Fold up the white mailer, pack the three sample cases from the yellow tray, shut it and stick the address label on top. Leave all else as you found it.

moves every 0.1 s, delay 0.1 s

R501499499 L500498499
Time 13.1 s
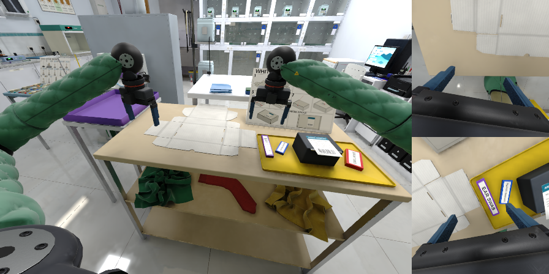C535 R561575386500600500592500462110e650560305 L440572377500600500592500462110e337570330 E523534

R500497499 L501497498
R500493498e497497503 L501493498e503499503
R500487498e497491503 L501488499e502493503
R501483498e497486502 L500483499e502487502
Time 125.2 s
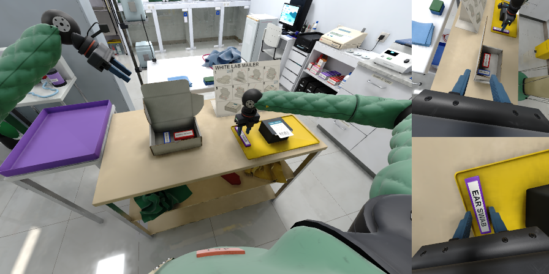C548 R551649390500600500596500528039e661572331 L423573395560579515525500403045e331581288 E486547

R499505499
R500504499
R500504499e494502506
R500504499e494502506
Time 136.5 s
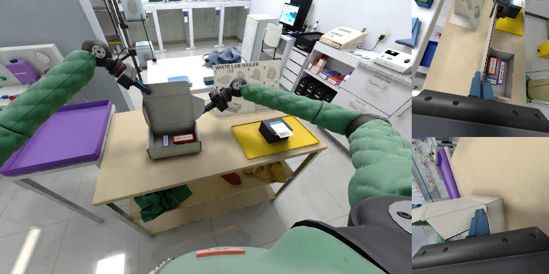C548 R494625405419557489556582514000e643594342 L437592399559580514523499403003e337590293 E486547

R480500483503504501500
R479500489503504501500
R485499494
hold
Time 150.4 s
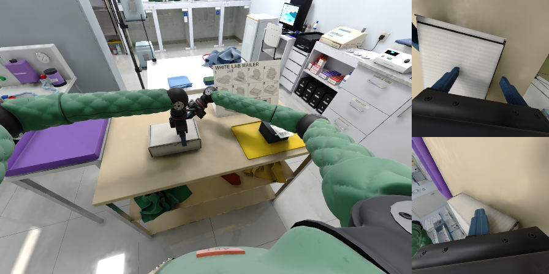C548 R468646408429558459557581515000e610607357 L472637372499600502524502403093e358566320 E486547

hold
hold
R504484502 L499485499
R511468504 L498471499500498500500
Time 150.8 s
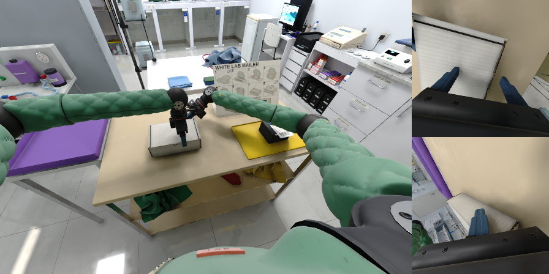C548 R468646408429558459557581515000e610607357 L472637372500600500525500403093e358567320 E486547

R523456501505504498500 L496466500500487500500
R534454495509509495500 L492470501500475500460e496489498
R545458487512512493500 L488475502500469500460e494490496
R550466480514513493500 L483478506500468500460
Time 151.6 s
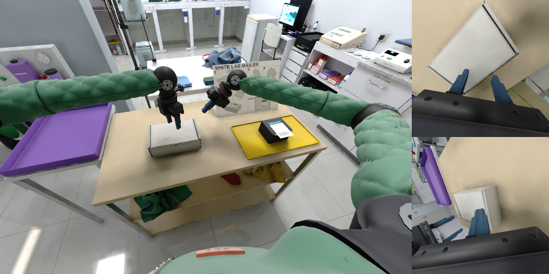C548 R499619400432573495572567518000e647583342 L462619376500600500579500439041e351559316 E486547

R558494475505516508500 L476494512500469500500e492498493
R558495475503517510500 L476493513500469500500
R558496475503517511500 L476494513500468500500
R558495475503517511500 L476494512500469500500
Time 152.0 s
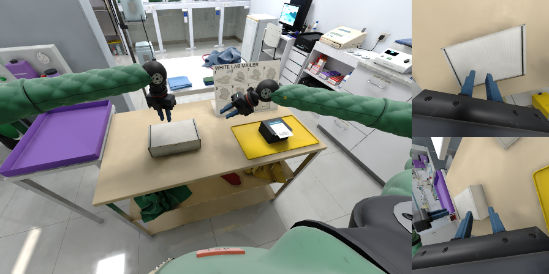C548 R524617390427566518568573506035e672572315 L452617382500600500598500481025e347558312 E486547

R558496475503517511500 L479495510500473500500
R557496475503517512500 L484495508500480500500
R558497475503517512500 L490497505500489500500e502498502
R559498476503517511500 L496498501500496500500
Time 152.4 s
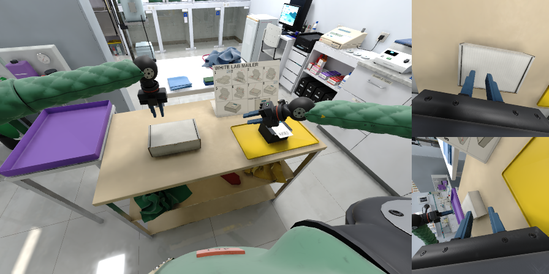C548 R549615381425553539555583494035e688553285 L444615387500600500598500520025e344558310 E486547

R555501477503517511500
R550503477503516510500
R550504478503515510500
R556506477503516511500
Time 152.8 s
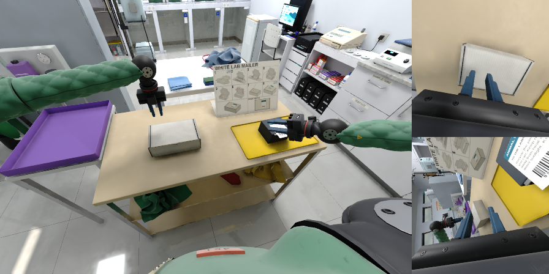C547 R573616372430539560539591486035e691533262 L443615388500600500597500524025e343557310 E486547

R557507476503517512500
R558508476503517511500
R548517486503515509500
R536531499502512508500
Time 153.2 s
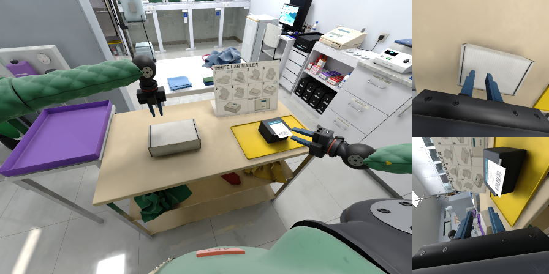C547 R597619362441525577519597483035e690520248 L443615388500600500597500523025e343557310 E486547

R515537512501507505500
R498533519e504533537 L500500500
R492520514500501500500
R495507505
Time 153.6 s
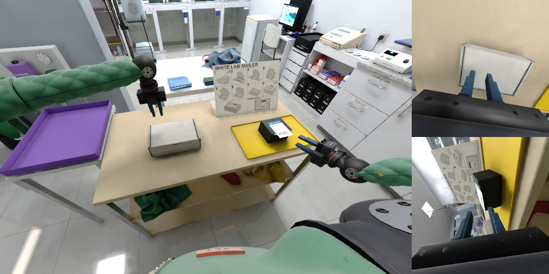C547 R606633366448519583510598484035e691528257 L443615389500600499597500523025e343557310 E486547

R498498498
hold
hold
hold
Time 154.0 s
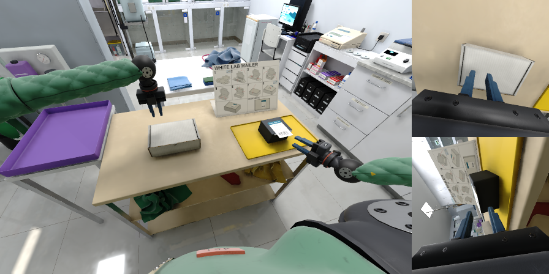C547 R605635367449519584510598483035e691530259 L443615388500600500597500524025e343557310 E486547

R500500501 L500500500
L500500500
hold
R499498499
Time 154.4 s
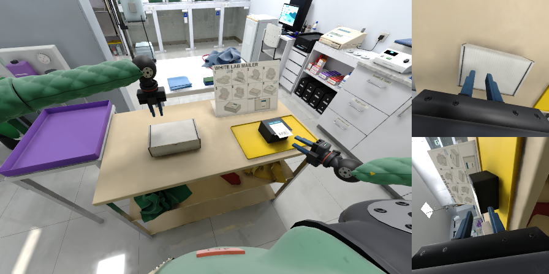C548 R605636367449519584510598483035e691531259 L443615388500600499597500523025e343557310 E486547

hold
hold
R491498514
R483498527501500500500
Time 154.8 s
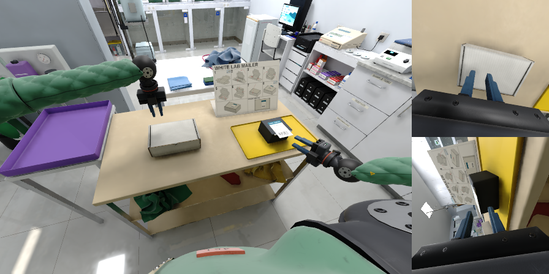C547 R605635367449519584510598483035e691531259 L443615388500600500597500523025e343557310 E486547

R483498526
R490498516
R496497506
R498498501
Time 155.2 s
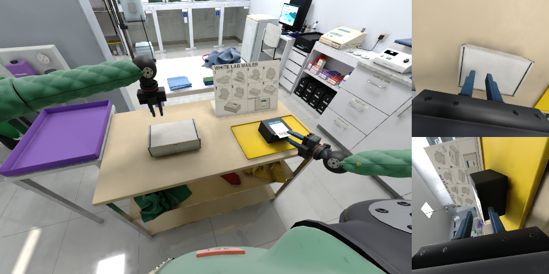C548 R599635377449519584510598484035e691537265 L443615388500600499597500523025e343557310 E486547

hold
hold
R499498500500501500465
hold
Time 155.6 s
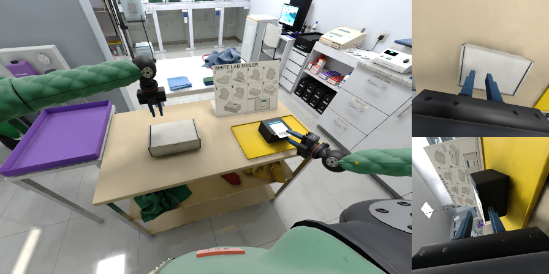C547 R599635378449519584510598484035e691538266 L443615388500600500597500523025e343557310 E486547

hold
hold
hold
hold
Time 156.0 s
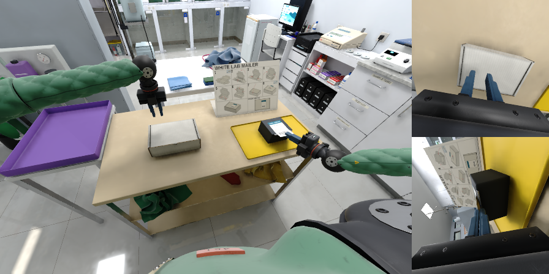C548 R599635378449519584509598484000e691538266 L443615388500600499597500523025e343557310 E486547

hold
hold
R500498496
hold
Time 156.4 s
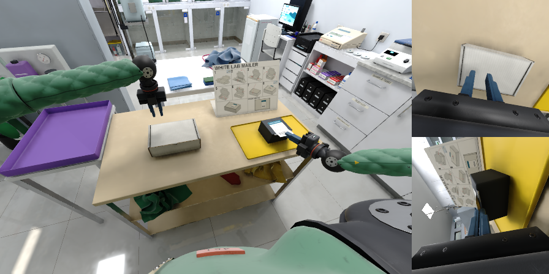C548 R599635378449518584509598484000e691538266 L443615388500600500597500523025e343557310 E486547

hold
hold
R499489499
R499478499
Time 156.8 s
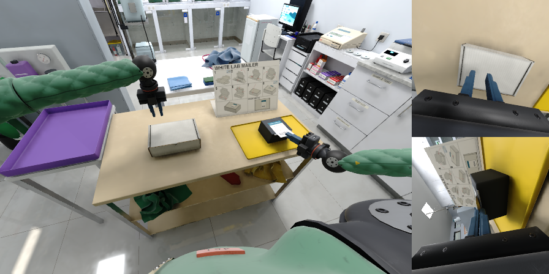C548 R599635377449519584509598484000e691538265 L443615388500600500597500523025e343557310 E486547

R499467499
R497461499
R489454506
R478452514
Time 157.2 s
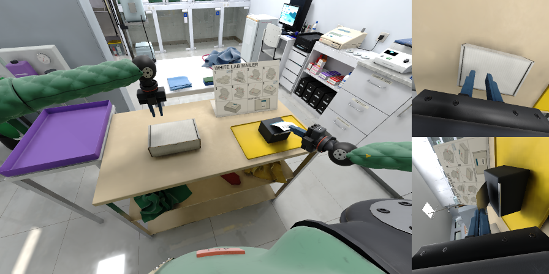C548 R598621378450519584510598484000e691531259 L443615388500600500597500523025e343557310 E486547

R464466525501500503500
R452483533501501507500
R446496537501502510500
R447499537501502511500
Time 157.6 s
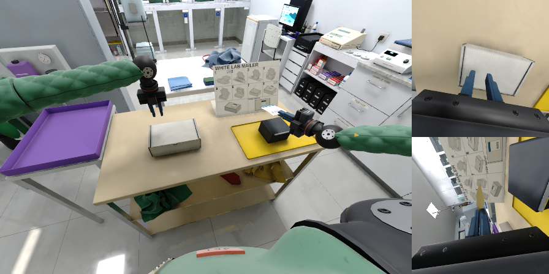C547 R582609390449515585503599484000e691536266 L443615389500600499597500523025e344557311 E486547

R446499536502502511500
R445498534502503510500
R443498532501503510500
R442499528500502511500e470555558
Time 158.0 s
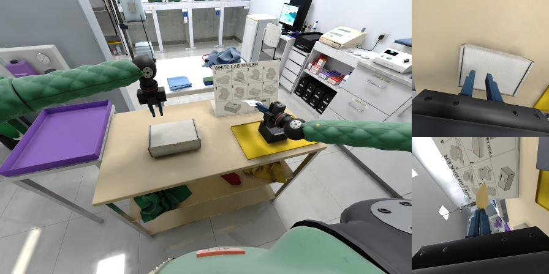C548 R559610405450506587487598486000e686559289 L443615388500600499597500523025e343557310 E486547

R439500518499502511500e467548556
R435500505497502509500
R436501493496502505500
R434502484495500501500 L500498498
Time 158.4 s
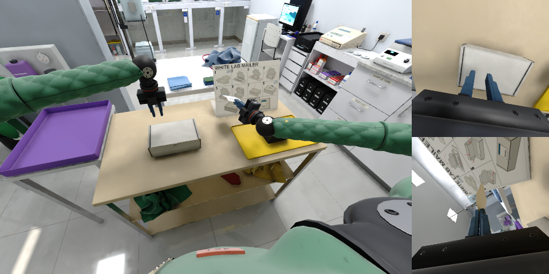C548 R533610411452502588473595483000e674579310 L443615388500600499597500523025e344557309 E486547

R437502480495499496500
R437503477496498493500
R441506474499498490500
R443509468500498489500
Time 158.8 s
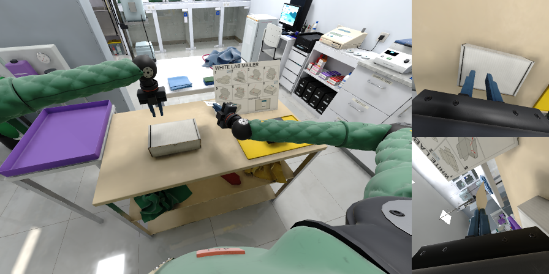C548 R507612403451510587480595477000e659591327 L444615388500600500597500523025e344557310 E486547

R448510465501498490500e454519536
R452510464501498490500e454501541
R450511462502498490500e445485551
R449512462501499489500e436477555
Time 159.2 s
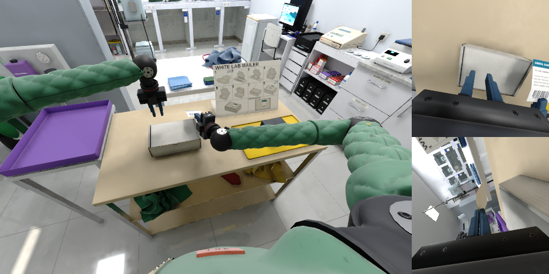C548 R485617388451516586495598479000e640598343 L444615388500600499597500523025e344557310 E486547

R456511466501499492500e440483544
R465508473500499495500e451494529
R479504483e470501515
R492500492e487501506
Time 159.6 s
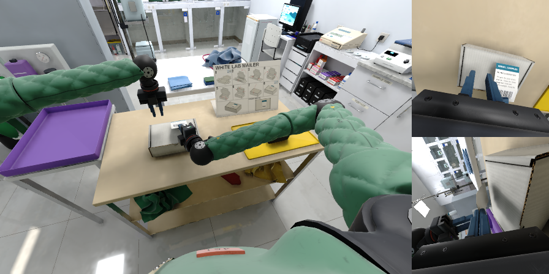C548 R469622375451520585505598480000e617591361 L444615388500600499597500523025e345557309 E486547

R500499498500500500500
hold
hold
hold
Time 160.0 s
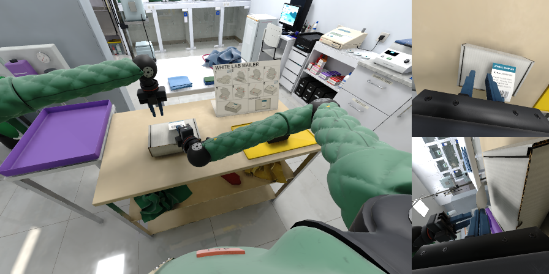C548 R468622375452520585505598480000e613592362 L444615388500600500597500523025e345557310 E486547

hold
hold
R500499499
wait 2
R500507499e496494503 L519504505
R501516499e493489506 L537512511
R502520498e490487508 L544523514
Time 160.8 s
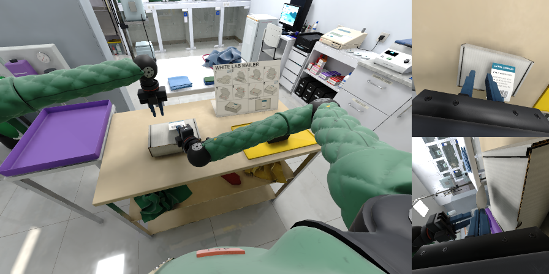C548 R468623375452520585505598480000e613591363 L446616389500600500597500524025e347557311 E486547

R503520494e489489508 L535530511501499501500
R501516493e489492507 L522533506501499500500
R499512494e491495505 L511531502
R499506497e495497503 L503524499
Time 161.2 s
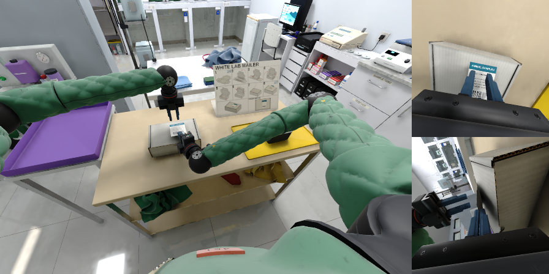C548 R468632373451520585505598480000e608587365 L461628393500600500597501524025e358563321 E486547

L501516498
L501512499
L501509499
L500504499
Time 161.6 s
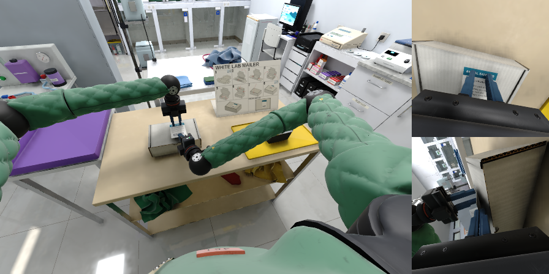C548 R469633373451520585505598480000e608586366 L462636394500600500597500524025e360568321 E486547

hold
hold
R499497499500500500514e497495502
R499495499500501500512e494490505
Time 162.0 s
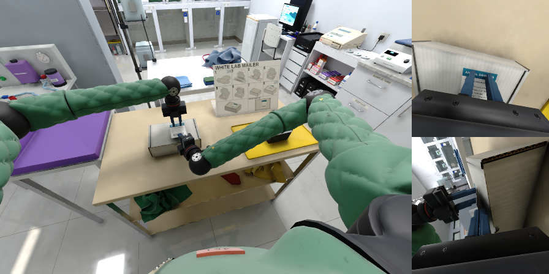C548 R468634373451520585505598480000e608586367 L462637394500600500597500524025e360568322 E486547

Re495491505
R499498498500500500500
hold
R501498497
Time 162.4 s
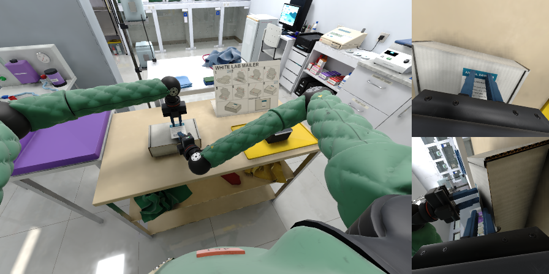C548 R468633373452520585505598480012e606583368 L462637394500600500597500524025e360568322 E486547

R504498488e498495502
R510497481e501494501
R522493491e519488495 L499497498
R534490507 L500492496
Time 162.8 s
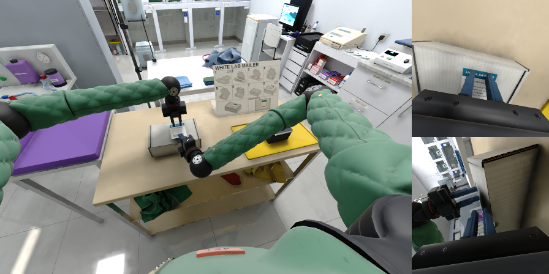C548 R471632369452520585505598480012e606582368 L462637394500600500597500524025e360568322 E486547

R539487518500499500500 L503492487
R539487522500498500500 L506497478
R535486525500495500500 L504503482
R533486528500493500540 L501506491
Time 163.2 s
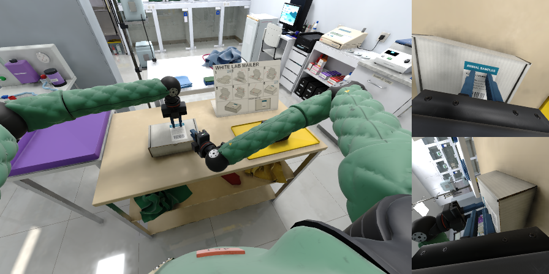C548 R486628375451520585505598480012e625573360 L463636389500600500597500524025e358568320 E486547

R531486531500493500540 L499507497
R530487531500493500540 L499504499
R530486532500492500540e536478470 L498498499
R528487530500493500525 L499492497e502497502
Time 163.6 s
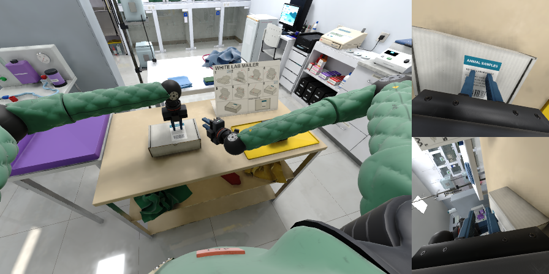C548 R499623388442520579507598480035e646562348 L464637387500600500597500524025e357570320 E486547

R523488525501494499500 L502492487e499495500
R517490517500496500500 L504496478e499500499
R509495508500498500500 L503504481
L501507491
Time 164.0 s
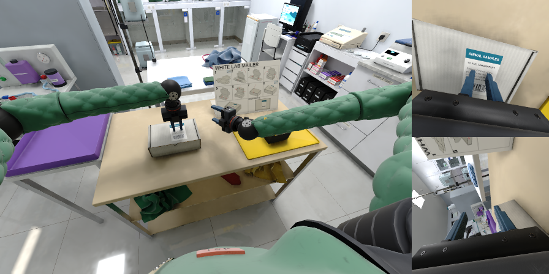C548 R509619399436520574509598481060e657556337 L464636383500600500597500524025e356568319 E486547

L500507498
L500504499
L500498498
L501492496
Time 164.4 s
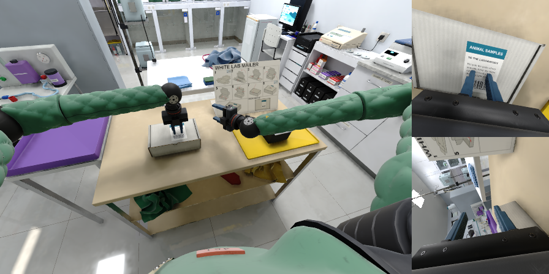C548 R510618400435520574509598481060e658556337 L465637381500600500597500524025e356569319 E486547

L503492487
L505497478
L503503481
L501506491
